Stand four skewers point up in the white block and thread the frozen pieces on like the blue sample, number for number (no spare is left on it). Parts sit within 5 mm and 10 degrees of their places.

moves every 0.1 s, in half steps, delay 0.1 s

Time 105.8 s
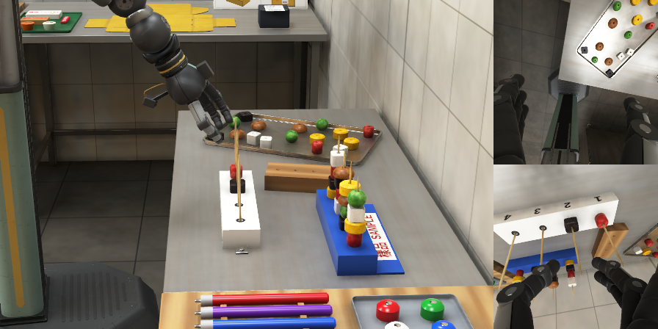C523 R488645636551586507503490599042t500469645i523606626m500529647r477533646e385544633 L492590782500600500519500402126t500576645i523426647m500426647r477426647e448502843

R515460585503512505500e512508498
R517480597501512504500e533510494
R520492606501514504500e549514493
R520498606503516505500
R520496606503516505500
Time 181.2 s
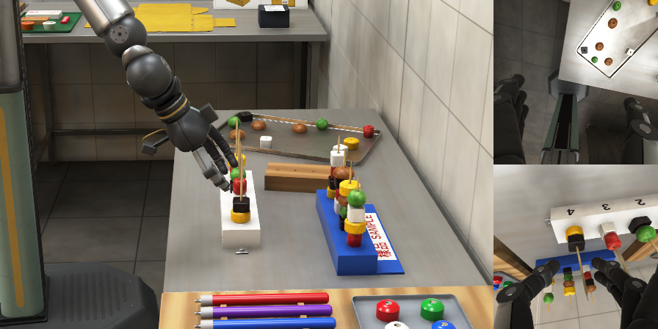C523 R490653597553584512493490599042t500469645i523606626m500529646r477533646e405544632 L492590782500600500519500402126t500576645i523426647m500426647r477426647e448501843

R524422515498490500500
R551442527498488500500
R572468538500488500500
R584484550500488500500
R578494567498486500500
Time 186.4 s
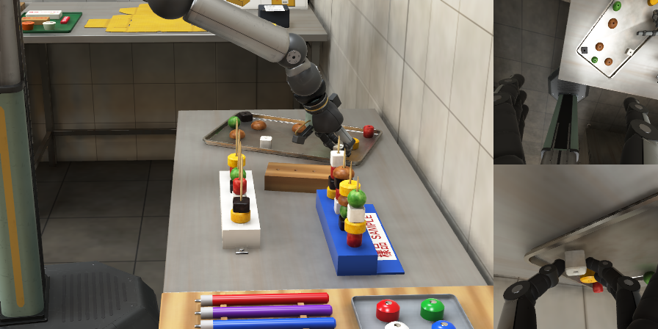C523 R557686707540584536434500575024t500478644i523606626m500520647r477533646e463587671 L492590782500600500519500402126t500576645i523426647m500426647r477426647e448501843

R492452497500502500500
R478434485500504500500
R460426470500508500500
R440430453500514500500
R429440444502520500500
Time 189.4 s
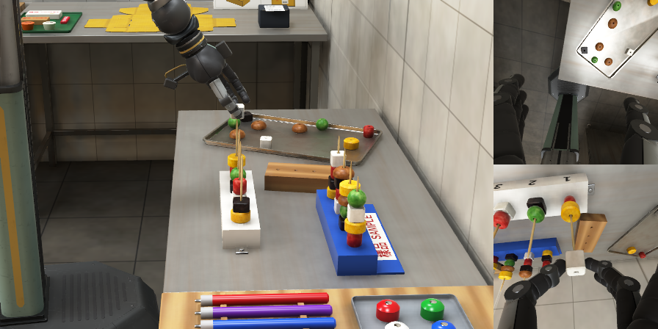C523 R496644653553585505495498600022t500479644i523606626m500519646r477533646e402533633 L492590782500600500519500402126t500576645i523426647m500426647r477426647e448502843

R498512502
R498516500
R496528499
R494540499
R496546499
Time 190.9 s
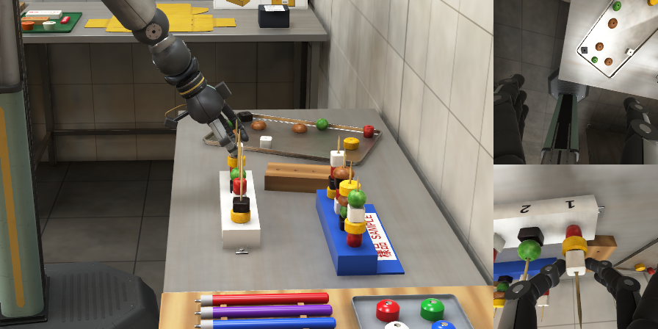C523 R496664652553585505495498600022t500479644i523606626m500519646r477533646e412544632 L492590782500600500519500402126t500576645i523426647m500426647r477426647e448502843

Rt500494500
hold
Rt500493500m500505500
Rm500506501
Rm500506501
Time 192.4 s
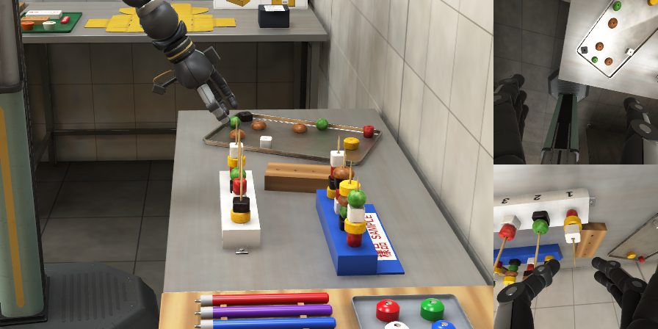C523 R491643654553584505494498600042t500469645i523606626m500529647r477533646e400530634 L492590782500600500519500402126t500576645i523426647m500426647r477426647e448502843

R555472558500498500500
R569484572
R573492575498498500500
R574496579
R572498580498498500500
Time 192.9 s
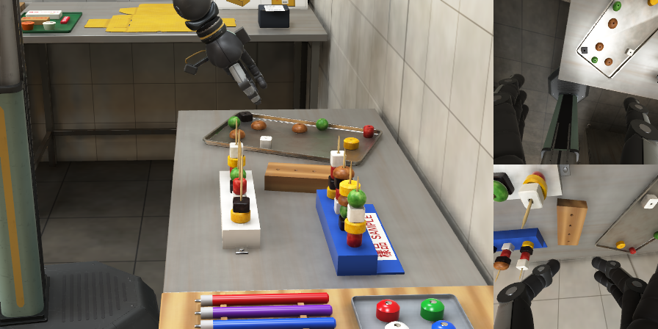C523 R510640672553585505492499600042t500469645i523606626m500529647r477533646e414543633 L492590782500600500519500402126t500576645i523426647m500426647r477426647e448502843

R572502578500496500500
R574508579500496500500
R573516575498498500500
R570522576498498498500
R569528574498498498500e582564552
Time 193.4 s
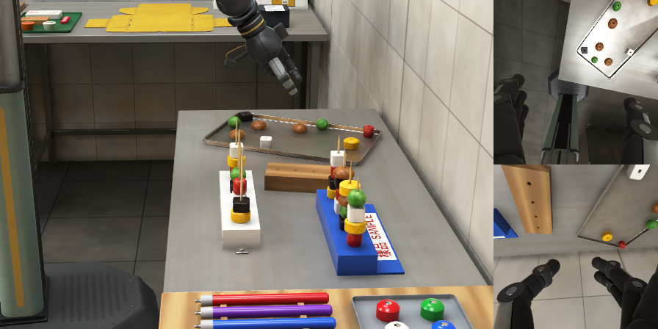C523 R528643690553585506490499599042t500469645i523606626m500529647r477533646e432561638 L492590782500600500519500402126t500576645i523426647m500426647r477426647e448502843

R567532572498498500500e579558557
R567534572498496500500e574550561
R565538571e570548566
R567536572500498498500
R567538572
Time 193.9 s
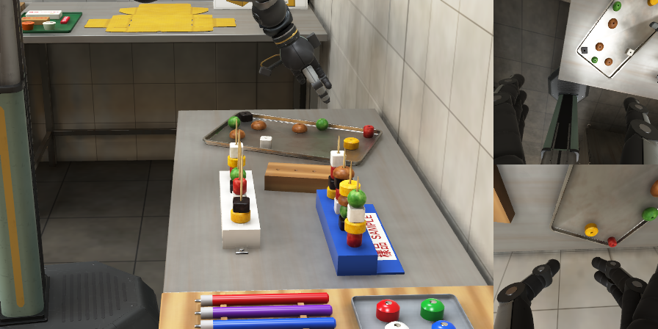C523 R549654712553585507487500599042t500469645i523606626m500529647r477533646e455578658 L492590782500600500519500402126t500576645i523426647m500426647r477426647e448501843

R567536572498498498500
R565536571
R567536572498498500500
R569536572
R565536569500498498500
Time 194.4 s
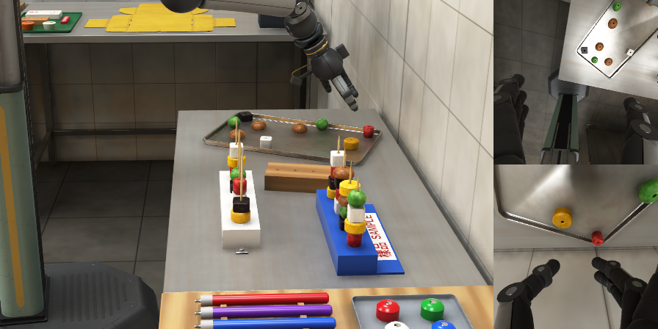C523 R567664729553585507485501599042t500469645i523606626m500529647r477533646e468585677 L492590782500600500519500402126t500576645i523426647m500426647r477426647e448501843

R558536562
R542532546
R526528530
R513516512
R501502504
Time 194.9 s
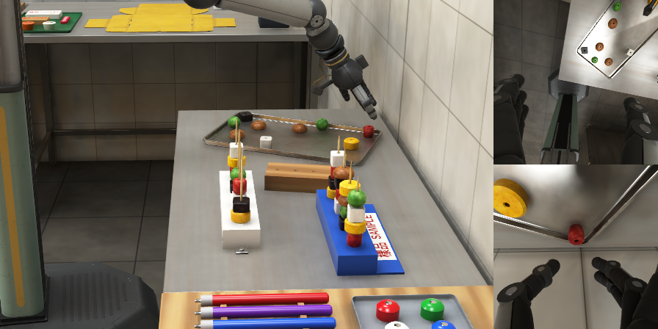C523 R579673742553584508484501599042t500469645i523606626m500529647r477533646e476588703 L492590782500600500519500402126t500576645i523426647m500426647r477426647e448501842

hold
hold
hold
hold
hold
R496496501
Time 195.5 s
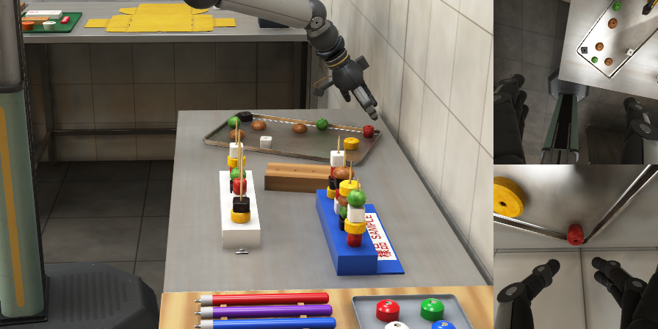C523 R579673742553584508484501599042t500469645i523606626m500529647r477533646e476588703 L492590782500600500519500402126t500576645i523426647m500426647r477426647e448501842

hold
hold
R496524501
R495550503
R494554503
R496538501
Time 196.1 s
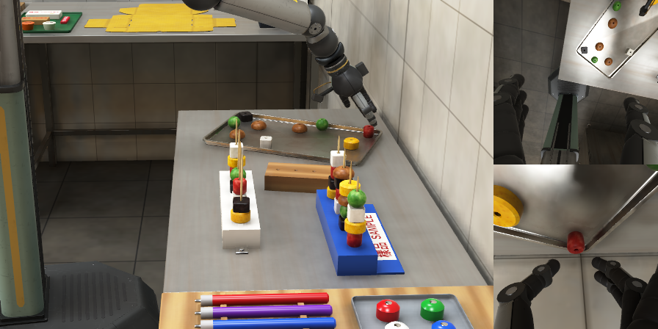C523 R579681743553584508484501599042t500469645i523606626m500529647r477533646e476591708 L492590782500600500519500402126t500576645i523426647m500426647r477426647e448501842

R496520499
R494504501
hold
hold
hold
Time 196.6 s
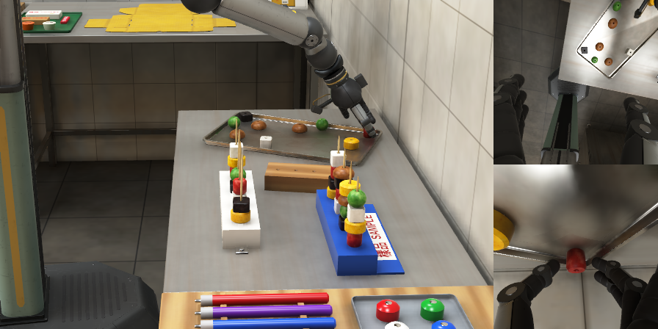C523 R579685742553584508484501599042t500469645i523606626m500529647r477533646e476592710 L492590782500600500519500402126t500576645i523426647m500426647r477426647e448501842

hold
Rt500507500m500496501
hold
Rt500507500
Rt500506500m500495500
Rm500495500
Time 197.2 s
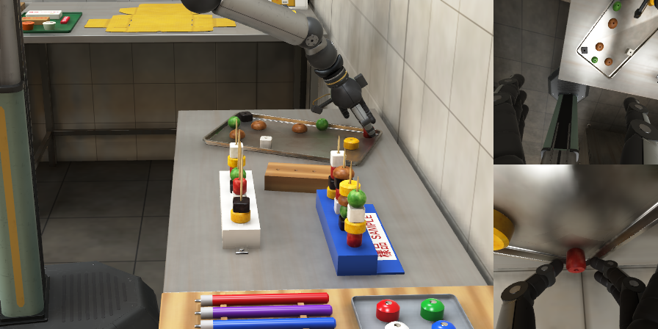C523 R579685742553584508484501599034t500475645i523606626m500526647r477533646e476592710 L492590782500600500519500402126t500576645i523426647m500426647r477426647e448501842

Rm500495499
Rm500496499
hold
hold
Rt500501499m500497500
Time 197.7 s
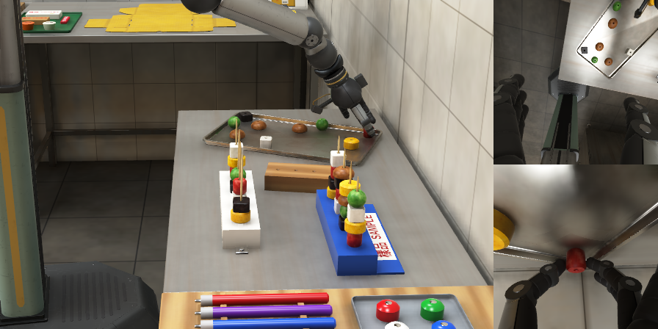C523 R579685742553584508484501599025t500478645i523606626m500521647r477533646e476592710 L492590782500600500519500402126t500576645i523426647m500426647r477426647e448501842

R496486501t500502499m500496500
R496464501t500502498m500496500
R489446488t500503498m500495499
R478438469
R467440447t500503499m500496498
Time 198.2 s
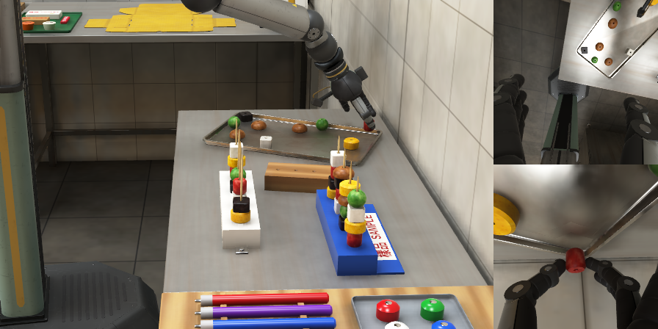C523 R578677741553584508484501599023t500479644i523606626m500520647r477533646e475590698 L492590782500600500519500402126t500576645i523426647m500426647r477426647e448501842

R457452432t500502500m500498499e476480408
R449464416t500502501
R445470412
R447474414
R449474414
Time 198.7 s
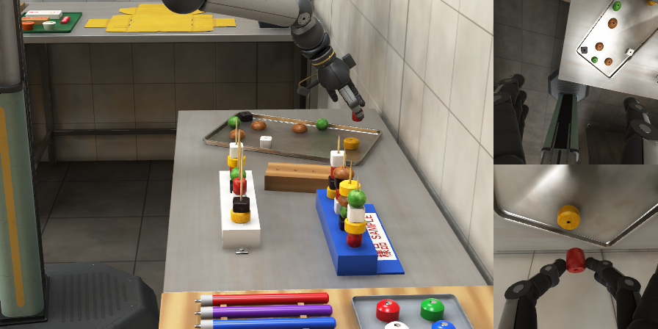C523 R566666720554584508484501599023t500479645i523606626m500520647r477533646e464585671 L492590782500600500519500402126t500576645i523426647m500426647r477426647e448501843

R447476414
R447476414500502500500
R447474412
R447476412
R449474412
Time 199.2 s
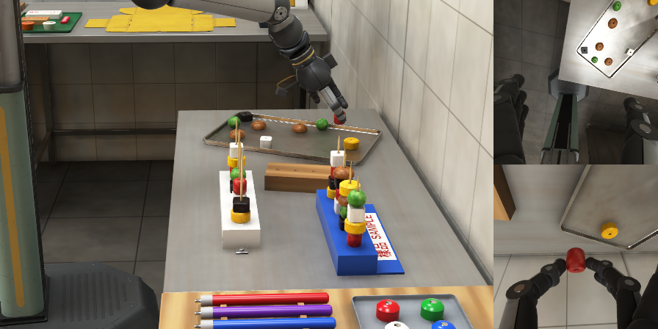C523 R554661698554584507485501599023t500479645i523606626m500520647r477533646e452579655 L492590782500600500519500402126t500576645i523426647m500426647r477426647e448501843

R449474414
R447476412
R447476412
R447474412500502500500
R447474414
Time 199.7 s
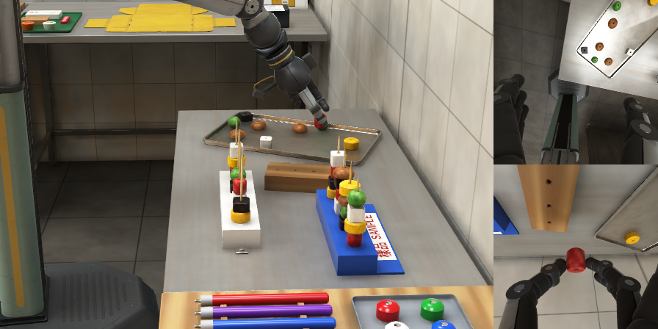C523 R540655673553584507485501599023t500479645i523606626m500520647r477533646e436567641 L492590782500600500519500402126t500576645i523426647m500426647r477426647e448501843

R447474412
R447474412
R447476414
R447476412
R447474412
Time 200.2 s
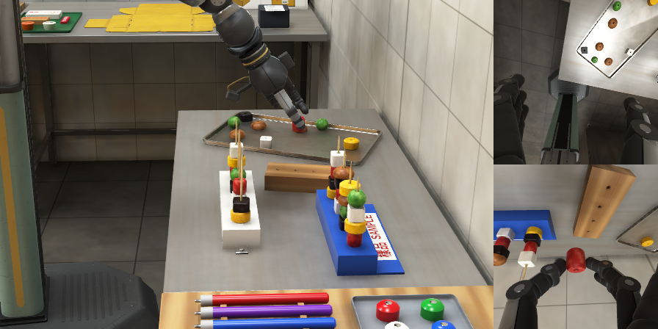C523 R525648647553584507486501599023t500479645i523606626m500520647r477533646e419548633 L492590782500600500519500402126t500576645i523426647m500426647r477426647e448501843

R447476414498502498500e458460494
R447474412e462466497
R447474414e470472498
R447474414
R447476412
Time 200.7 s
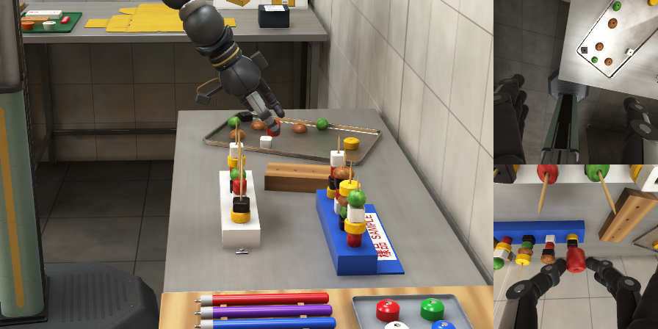C523 R513642625554584506487501599023t500479645i523606626m500520647r477533646e410539633 L492590782500600500519500402126t500576645i523426647m500426647r477426647e448501843

R449480416
R456482425
R464492441
R475506462
R486512482
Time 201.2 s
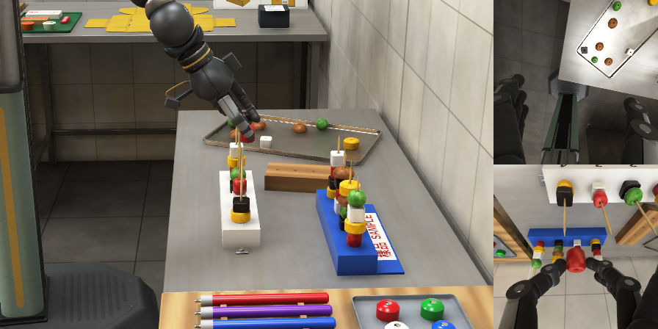C523 R500638602554584506487501599023t500479645i523606626m500520647r477533646e405535633 L492590782500600500519500402126t500576645i523426647m500426647r477426647e448501843

R495504495
hold
hold
hold
hold
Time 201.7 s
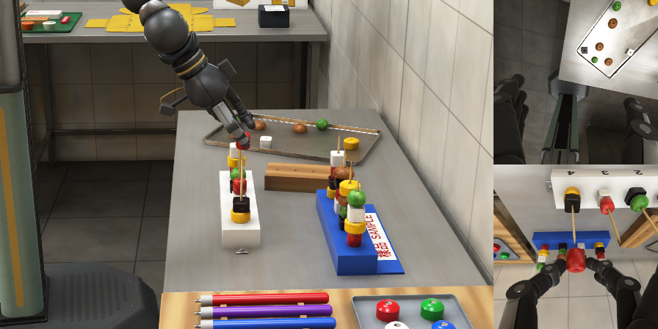C523 R499639601554584506487501599023t500479645i523606626m500520647r477533646e405535633 L492590782500600500519500402126t500576645i523426647m500426647r477426647e448501843

R498506502
R496512501
R496512501
R498510502
R498510502
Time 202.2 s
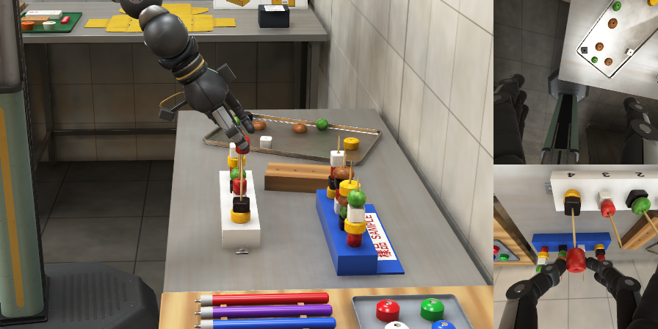C523 R499642601554584506487501599023t500479645i523606626m500520647r477533646e406536633 L492590782500600500519500402126t500576645i523426647m500426647r477426647e448501843

R498510502
R496512501
R496516499
R496530497
R494546499
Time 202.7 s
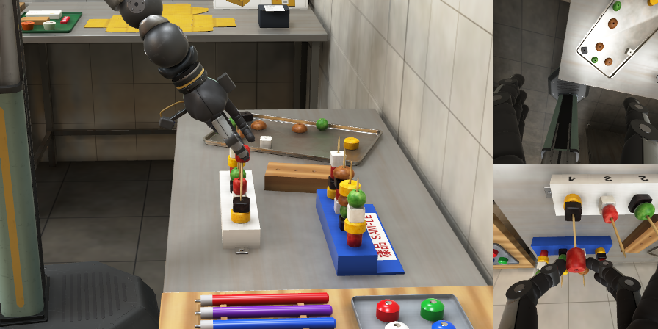C523 R499646600554584506487501599023t500479645i523606626m500520647r477533646e408538632 L492590782500600500519500402126t500576645i523426647m500426647r477426647e448501843

R496552499
R498552500
R496552501
R495548503
R497532504
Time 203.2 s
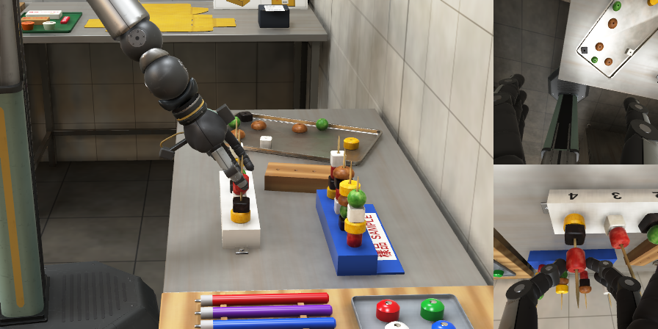C523 R499661600554584506487501599023t500479645i523606626m500520647r477533646e414547632 L492590782500600500519500402126t500576645i523426647m500426647r477426647e448501843

R497516504
hold
R498498502
hold
hold
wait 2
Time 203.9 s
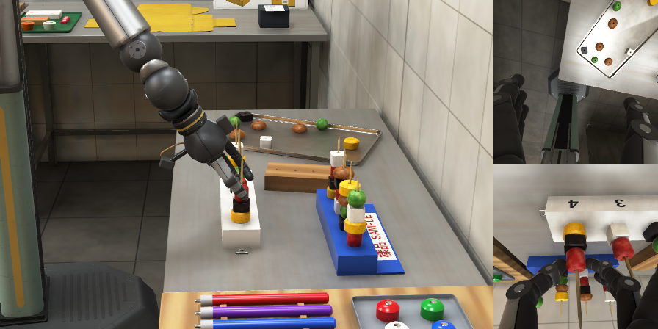C523 R499665600554584506487501599023t500479645i523606626m500520647r477533646e416550633 L492590782500600500519500402126t500576645i523426647m500426647r477426647e448501843

Rt500493500m500504500
Rt500494500
Rt500495499m500503499
Rt500494500m500504500
Rt500493500m500504500
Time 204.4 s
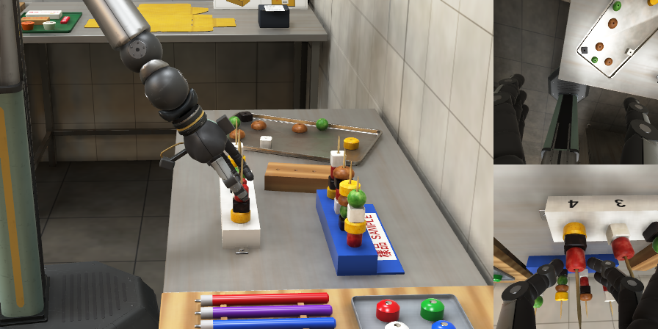C523 R499665600554584506487501599032t500474645i523606626m500523647r477533646e416550633 L492590782500600500519500402126t500576645i523426647m500426647r477426647e448501843

Rt500492500m500505500
Rt500493500m500505500
Rt500494500m500505500
Rm500505500
Rt500498500m500505500
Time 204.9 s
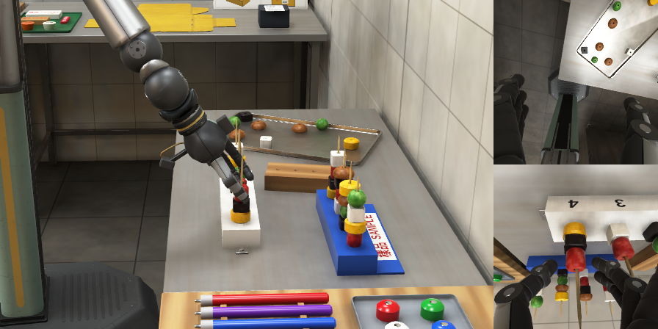C523 R499665600554584506487501599047t500465645i523606626m500530647r477533646e416550633 L492590782500600500519500402126t500576645i523426647m500426647r477426647e448501843

hold
hold
R484476500
R472452498
R466426497
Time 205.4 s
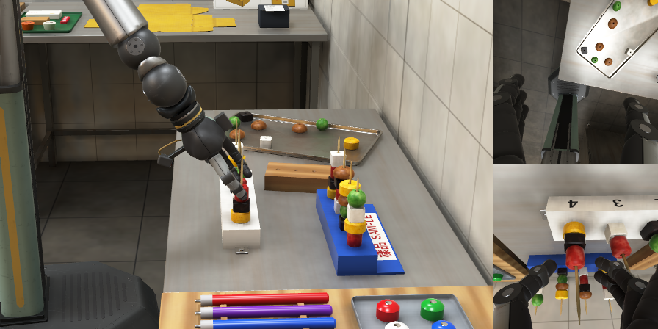C523 R497662599554584506488501599052t500465645i523606626m500534647r477533646e415549633 L492590782500600500519500402126t500576645i523426647m500426647r477426647e448501843

R471414502500496502500
R483418508499494504500
R495432522499492504500
R501450551497490504500t500500499e479470505
R502466577497488506500
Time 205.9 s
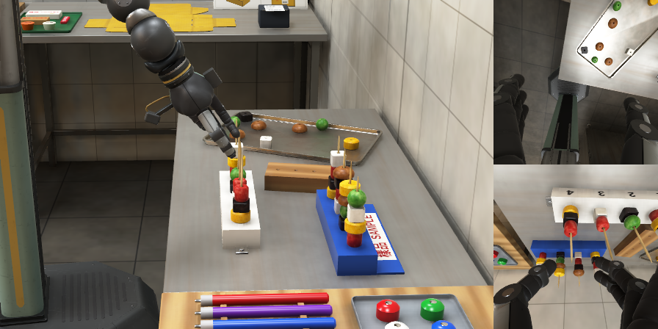C523 R493642604552585507482502598052t500464645i523606626m500534647r477533646e404532633 L492590782500600500519500402126t500576645i523426647m500426647r477426647e448501843

R501478595497486506500
R500488603497486508500
R502496605497484508500t500501500
R503498607497482508500
R502498605495482509500
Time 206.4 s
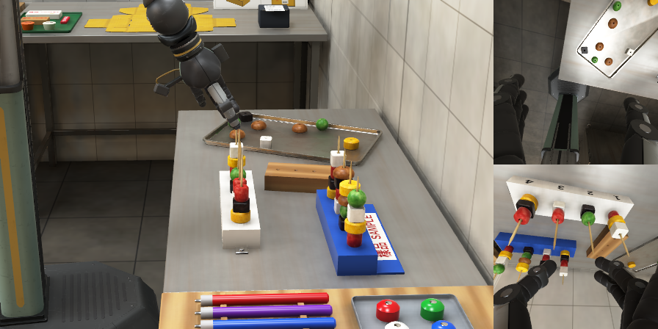C523 R493639629545588511470504595051t500465644i523606626m500534647r477533646e402527635 L492590782500600500519500402126t500576645i523426647m500426647r477426647e448502843

R501498607495480509500
R502498605497480510500
R502496605497480510500
R502496605495480509500
R502498605495480509500
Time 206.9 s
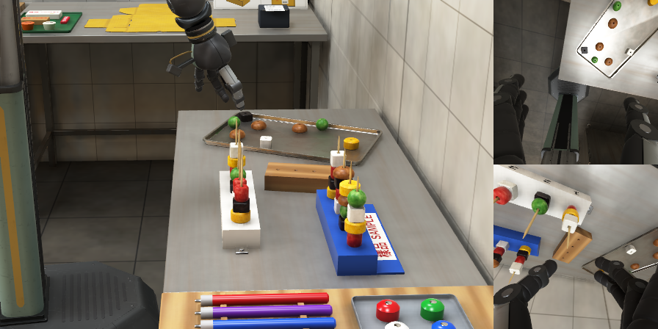C523 R494639660534593514450505587051t500465644i523606626m500534647r477533646e408530634 L492590782500600500519500402126t500576645i523426647m500426647r477426647e448502843

R502498605497480510500
R502498605497480510500
R501500607495480509500
R501504607495480509500
R502512605495482509500
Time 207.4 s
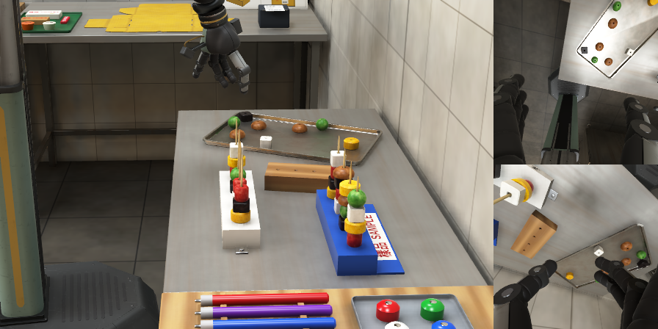C523 R495639686524596516436503577051t500465644i523606626m500534647r477533646e419544634 L492590782500600500519500402126t500576645i523426647m500426647r477426647e448502843

R502522601495482509500e584616538
R501536597495482509500e586596550
R501546595495482509500e585572556
R500556589495484507500e579550557
R501562585497486508500e573534556
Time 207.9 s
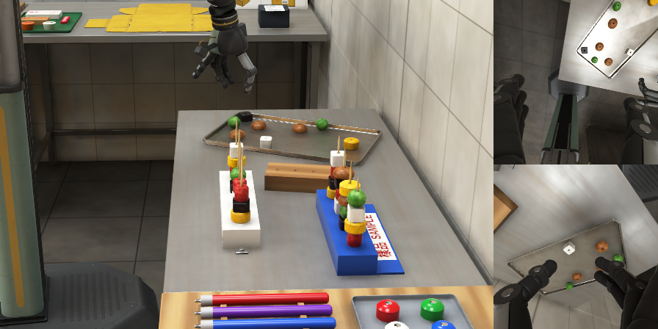C523 R496651715512598514423500563051t500465644i523606626m500534647r477533646e444573647 L492590782500600500519500402126t500576645i523426647m500426647r477426647e448501843

R501564583497486508500e571526560
R501564581497488506500e568518564
R500564577497490504500e558520562
R500562573498492502500e546532563
R498554556
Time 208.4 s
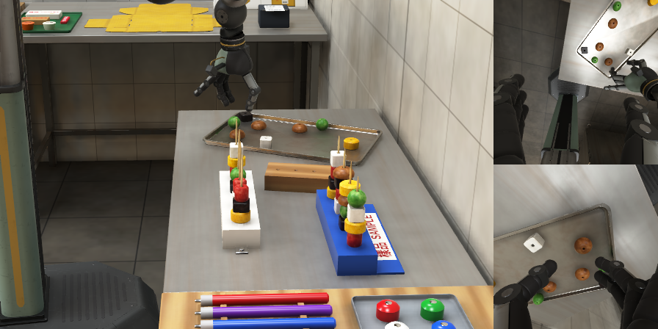C523 R496667734505599512417498555051t500465644i523606626m500534647r477533646e459578661 L492590782500600500519500402126t500576645i523426647m500426647r477426647e448501842

R497544538500498500500
R498522518
R497506508
hold
hold
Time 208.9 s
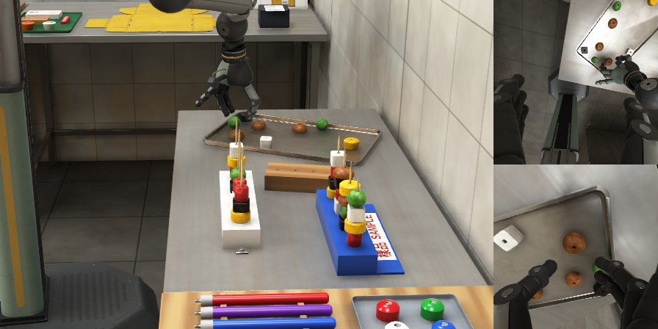C523 R496675741505599512416498554051t500465644i523606626m500534647r477533646e463584669 L492590782500600500519500402126t500576645i523426647m500426647r477426647e448501842

R498518500t500491498i500497503m500508497r500528502
R498540500t500494494m500505493r500570483
R496552499t500499489
R498552500t500500493m500499493
R498544500t500502493m500497493
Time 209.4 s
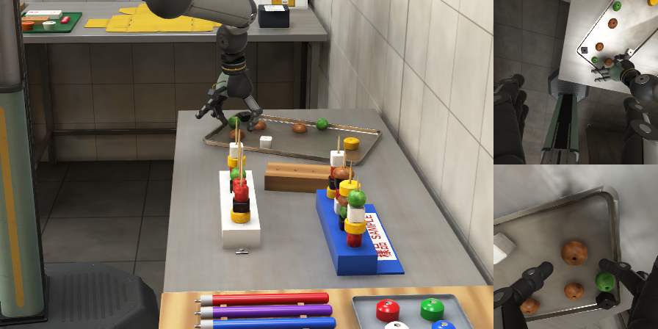C523 R496684741505599512416497554058t500462638i523603629m500538640r477595636e462587670 L492590782500600500519500402126t500576645i523426647m500426647r477426647e448501842

R498532502t500501496m500496493
R498514502
Rt500501498
Rt500500503m500497499
Rt500504503i500497503m500491498r500498502
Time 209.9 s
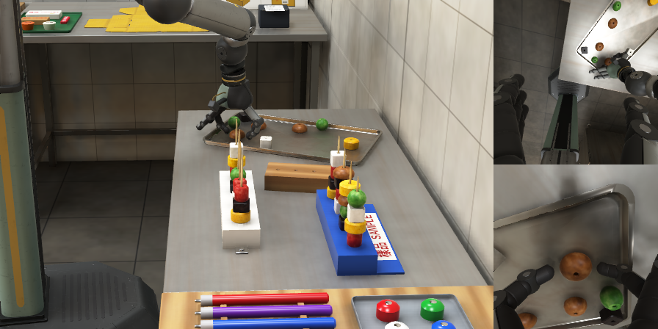C523 R496690741505599512416498554051t500464631i523603629m500533633r477602630e461590671 L492590782500600500519500402126t500576645i523426647m500426647r477426647e448501842

Rt500505502i500492506m500490496r500493506
Rt500505500i500492506r500492506
Rt500506496i500494505m500492496r500492506
Rt500505495i500493505r500493505
Rr500493504
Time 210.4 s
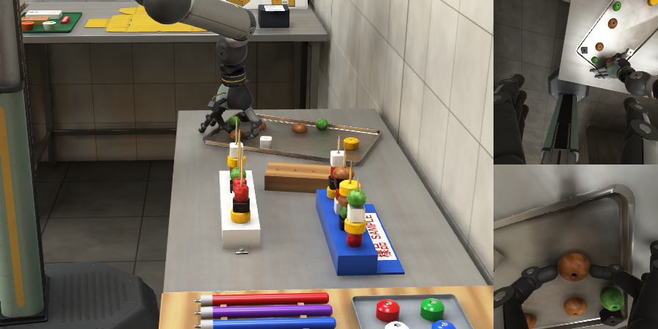C523 R496690741505599512416498554036t500470630i523595636m500523629r477593637e461590671 L492590782500600500519500402126t500576645i523426647m500426647r477426647e448501842

Rt500507497i500493505m500492499r500493504
Rt500506498i500493504r500493504
Ri500493504m500492498r500493504
Rt500505499i500495503m500491497r500493504
Rt500505499i500494503m500491496r500494503
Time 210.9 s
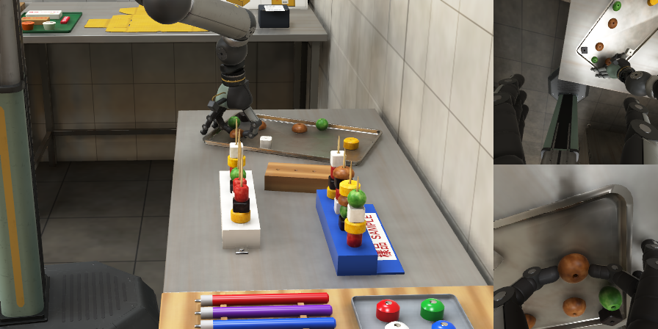C523 R496690741505599513416497554033t500472629i523588640m500522630r477583643e461590671 L492590782500600500519500402126t500576645i523426647m500426647r477426647e448501842

Ri500494504r500495502
R500496500
R498476500
R499452496i500497501m500491496
R498428482
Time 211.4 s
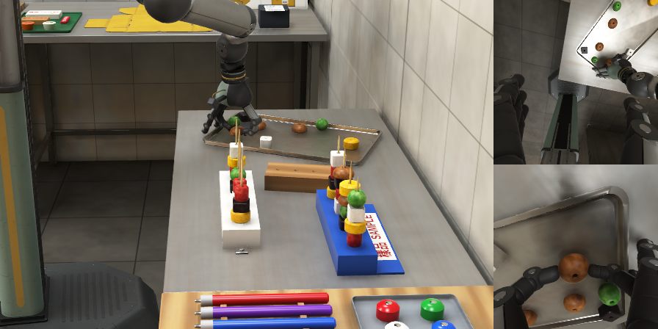C523 R496687741505599513416497554032t500472629i523583643m500522630r477578645e461589671 L492590782500600500519500402126t500576645i523426647m500426647r477426647e448501842

R497416461500502502500
R498416441t500505499i500497501m500491495
R500418427500502502500i500495502
R499424421501502504500
R499426417501504504500
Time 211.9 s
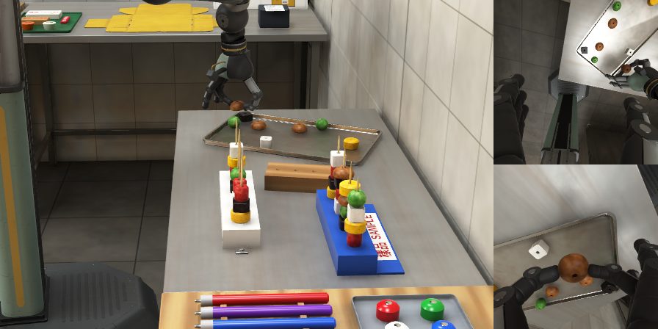C523 R496665726504599513417496555032t500472629i523580644m500522630r477578645e457578659 L492590782500600500519500402126t500576645i523426647m500426647r477426647e448501842

R501428419501504504500
R499428417501502504500
R499432415501502504500
R498436411501504506500
R499446405
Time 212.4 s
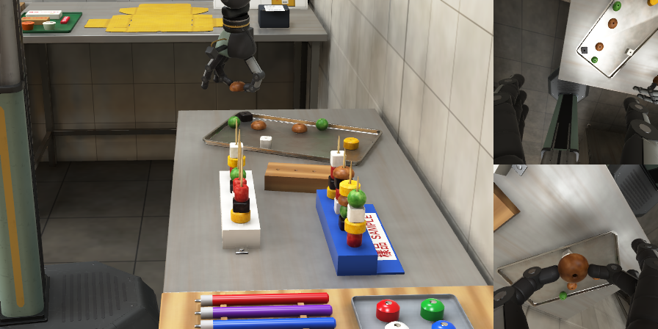C523 R497647703500599515419492558032t500472629i523579644m500521630r477578645e445564646 L492590782500600500519500402126t500576645i523426647m500426647r477426647e448501843

R500458399499502504500
R500472395501504504500
R500482393501504504500
R501492391499504504500
R500496395499502504500e487480494 Le501502494
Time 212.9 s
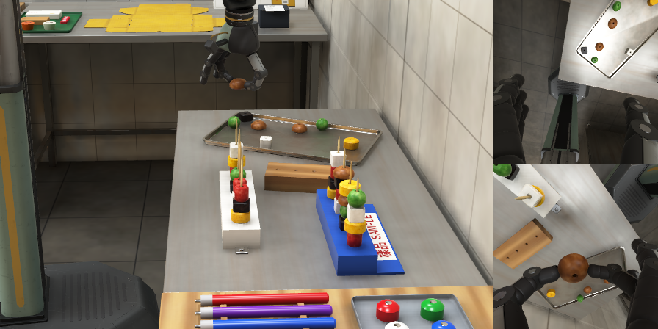C523 R497638674497599516421488560032t500472629i523579644m500521630r477578645e434556638 L492590782500600500519500402126t500576645i523426647m500426647r477426647e448501843

R498498399499502504500e495480495
R500496397500502502500e498480500 Le501500494
R497500401500502502500e506486503
R499500403500502502500e515486506 Le501500494
R497504417e519490509
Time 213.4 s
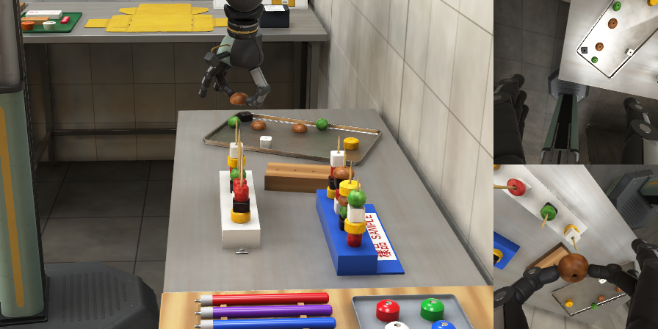C523 R498639647494598517423484562032t500472629i523579644m500521630r477578645e431552637 L492590782500600500519500402126t500576645i523426647m500426647r477426647e448501843

R500504437e519496509
R497504465
R495500489
hold
R497498504498502500500
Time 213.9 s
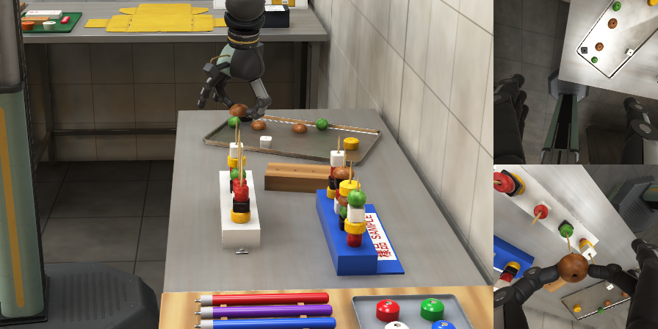C523 R498640636494598517423484562032t500472629i523579644m500521630r477578645e433550638 L492590782500600500519500402126t500576645i523426647m500426647r477426647e448501843

hold
R498498502
hold
R497504504500500498500
R497514506501500496500
R495520503501500496500
